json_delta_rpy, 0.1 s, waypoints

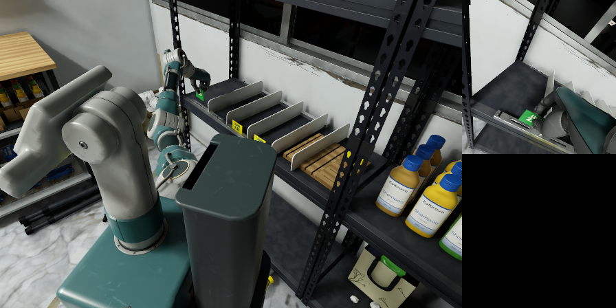R 328 -852 762, 6 -16 -98, -57 -81 10, 0, tips 15 39 124, 23 51 125, 7 52 125, -10 42 57, -22 41 52. Base. Camera -159 205 1360, 23 -73 -64, -95 -32 1

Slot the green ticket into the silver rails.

{"arm": {"position": {"x": 5.7, "y": -13.1, "z": -18.8}, "rotation": {"roll": 0.0, "pitch": -0.6, "yaw": 1.9}, "thumb": {"thumb_x": 2.0, "thumb_y": 15.5, "thumb_z": -6.2}, "index": {"index_x": -1.3, "index_y": -8.1, "index_z": -2.9}, "middle": {"middle_x": -1.1, "middle_y": -7.2, "middle_z": -3.5}, "ring": {"ring_x": -0.3, "ring_y": 0.2, "ring_z": -0.2}, "little": {"little_x": 0.2, "little_y": 0.5, "little_z": -0.5}}, "base": {"forward": -0.1, "left": 0.0, "turn_left": 0.0}}
